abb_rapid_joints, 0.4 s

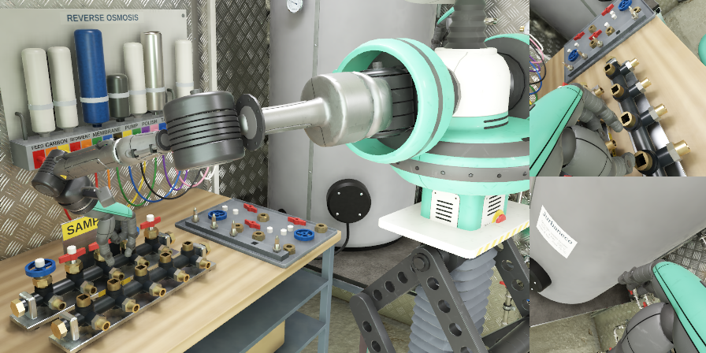R joints 66 118 -15 137 106 -94 58, 264 -359 485, -1 1 -100, 88 -48 -1, 96, tips 15 -12 123, 21 106 124, 4 106 125, -13 107 122, -28 104 102. L joints 81 83 -101 68 136 -73 -102, 392 512 136, 1 0 -100, -30 95 0, 15, tips 15 -26 124, 15 -69 126, 7 -44 74, -10 -40 66, -22 -39 59. Torso joints 335. Base. Camera -454 846 597, 73 -60 -32, -64 -77 1
T_ROB_R: MoveAbsJ [65.9,118.2,-15.2,136.9,106.0,-93.6,57.9], vmax, fine, tool0;
T_ROB_R: g_MoveTo 96.0;
T_ROB_R: Set_thumb [15.0,-12.0,123.1];
T_ROB_R: Set_index [21.1,105.7,124.2];
T_ROB_R: Set_middle [4.0,106.3,125.3];
T_ROB_R: Set_ring [-12.5,106.7,121.6];
T_ROB_R: Set_little [-28.2,104.4,102.2];
T_ROB_L: MoveAbsJ [81.4,83.0,-100.5,68.3,136.4,-72.7,-101.6], vmax, fine, tool0;
T_ROB_L: g_MoveTo 15.4;
T_ROB_L: Set_thumb [14.8,-25.9,124.5];
T_ROB_L: Set_index [15.2,-69.0,125.9];
T_ROB_L: Set_middle [6.6,-43.5,74.2];
T_ROB_L: Set_ring [-9.6,-40.1,65.8];
T_ROB_L: Set_little [-21.6,-39.0,59.4];
Set_torso [335.2];
Set_base [0.0,0.0,0.0];

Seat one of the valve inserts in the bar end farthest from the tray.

T_ROB_R: MoveAbsJ [67.2,118.8,-17.2,136.7,105.8,-93.1,56.9], vmax, fine, tool0;
T_ROB_L: MoveAbsJ [81.8,83.5,-100.4,69.6,135.7,-72.3,-100.7], vmax, fine, tool0;
T_ROB_L: g_MoveTo 15.2;
T_ROB_L: Set_thumb [14.7,-25.9,124.5];
T_ROB_L: Set_index [15.4,-69.3,125.8];
T_ROB_L: Set_middle [6.6,-43.6,74.3];
T_ROB_L: Set_ring [-9.7,-40.0,65.4];
T_ROB_L: Set_little [-21.4,-39.0,59.4];
Set_base [0.5,59.8,-3.6];
